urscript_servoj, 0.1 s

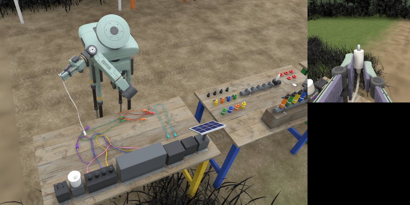R joints 2 114 33 107 -66 -90 -51, 474 -423 1384, 50 -84 -20, -86 -51 0, 14. Torso joints 598. Base. Camera 1762 -496 2399, -62 34 -71, 42 91 7
servoj([0.0270, 1.9941, 0.5765, 1.8596, -1.1505, -1.5703, -0.8917])
rq_move(226)
set_torso([0.598])
set_base([0.000, 0.000, 0.0000])

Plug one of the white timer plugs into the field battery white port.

rq_move(255)
